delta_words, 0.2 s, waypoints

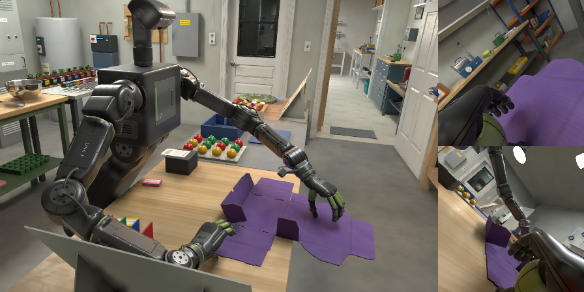R 15 579 779, 42 72 55, 27 -68 68, 56, tips 15 12 125, 21 83 125, 4 83 125, -12 84 122, -27 86 109. L 375 591 967, 20 96 -21, -66 28 69, 57, tips 15 -11 124, 21 -83 125, 4 -83 126, -12 -83 122, -27 -82 111. Base. Camera 617, 1 34 94, 100 -3 0

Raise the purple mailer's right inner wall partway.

R right 0 tipleft 1 open 2t500498499i500500500m500500500r500500500l500501500 L down 11 tipaway 0 close 1t500500501m500501499r500500500l499496498 B500500500
